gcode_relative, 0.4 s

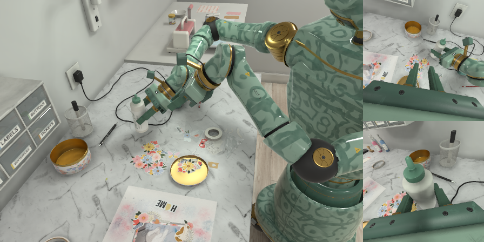R 603 -413 848, 86 -8 -51, -10 -100 0, 49. L 543 -236 991, 47 -53 -71, -75 -66 0, 26. Camera 829 335 1458, -36 -67 -64, -86 51 -5

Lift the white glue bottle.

T1 G91 G1 X-16.2 Y78.6 Z0.1 A-0.4 B0.1 C14.3 S42.5
T2 G91 G1 X8.4 Y-8.3 Z-12.6
